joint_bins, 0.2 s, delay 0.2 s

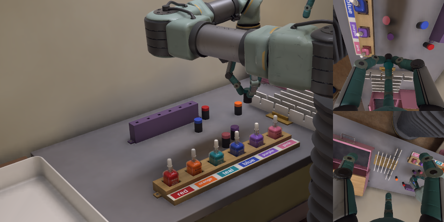R joints 108 32 -80 107 -117 131 121, 433 -131 300, 0 0 -100, 0 100 0, 142, tips 0 -82 147, 71 41 147, -71 41 147. L joints 90 28 -87 102 -127 113 83, 487 100 127, 0 0 -100, 69 72 0, 17, tips 0 16 145, 14 -8 145, -14 -8 145. Torso joints 309. Base. Camera -531 749 616, 85 -34 -41, -40 -91 -6

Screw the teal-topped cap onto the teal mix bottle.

128 128 128 128 128 128 128 255 128 128 128 128 128 128 128 128 128 117 146 144 148 118 145 202 3 128 127 128 127 129 127 129 129 127 128 128 128 128
